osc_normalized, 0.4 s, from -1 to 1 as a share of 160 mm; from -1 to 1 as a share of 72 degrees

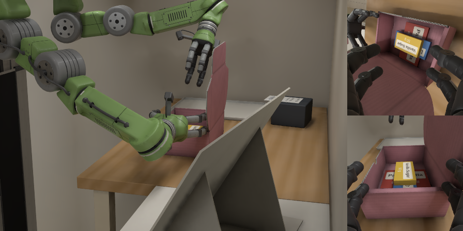R 534 -122 99, 1 100 -10, 100 -1 0, 112, tips 18 -65 147, 18 64 147, -18 64 147, -18 -65 147. L 516 107 182, -9 -65 -75, -19 75 -63, 66, tips 19 41 146, 18 -41 146, -18 -41 147, -18 41 146. Base. Camera 867 -1421 464, -25 93 -25, 97 26 0

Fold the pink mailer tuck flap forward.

[0.000, 0.002, 0.000, 0.000, 0.000, 0.000, -0.79, 0.000, 0.000, 0.000, 0.000, 0.000, 0.000, 0.000, 0.000, 0.000, 0.000, 0.000, 0.000, 0.040, 0.118, 0.358, -0.380, 0.229, 0.242, -0.06, 0.000, 0.000, 0.000, 0.000, 0.000, 0.000, 0.000, 0.000, 0.000, 0.000, 0.000, 0.000, 0.000, 0.000, 0.000]
